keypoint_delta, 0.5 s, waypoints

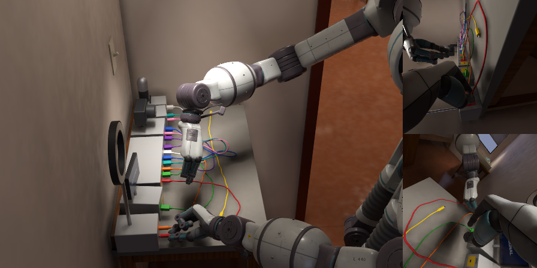R -76 961 1160, -20 98 -1, 0 -1 -100, 8, tips 22 38 153, 24 78 155, 9 54 93. L -120 1042 985, -85 53 0, 7 11 -99, 0, tips 22 -49 153, 24 -69 155, 9 -56 79. Base. Camera 1084, -2 57 82, 100 4 0

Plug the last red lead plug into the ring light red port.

R499501500500499505500499496t500500500i500500500m500500500 L489499498500499500500499500t503470487i506530486m500501500 B500500500
